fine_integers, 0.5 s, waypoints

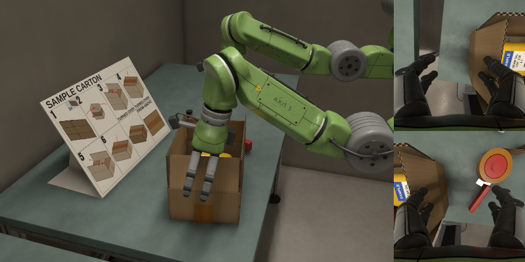R 566 -131 170, 21 0 -98, 1 -100 0, 122, tips 18 -68 147, 18 70 146, -18 70 146, -18 -65 148. L 564 213 167, 21 1 -98, 1 -100 0, 91, tips 18 54 146, 18 -53 146, -18 -54 147, -18 49 147. Base. Camera 452 887 651, 15 -87 -47, -99 -17 -1
56614,-13128,16950,31225,126,3250,12188,1838,-6833,14701,1842,6955,14644,-1842,6996,14648,-1842,-6460,14775,56398,21292,16720,-31192,-150,-3270,9116,1831,5369,14615,1842,-5347,14637,-1842,-5369,14655,-1842,4894,14724,0,0,0

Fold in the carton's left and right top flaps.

56613,-8295,13289,31268,132,3282,12338,1841,-6961,14644,1842,6966,14638,-1842,6954,14613,-1842,-7521,14515,56417,16437,13048,-31238,-120,-3276,9196,1831,5398,14612,1842,-5312,14639,-1842,-5377,14613,-1842,5704,14588,1,-1,0
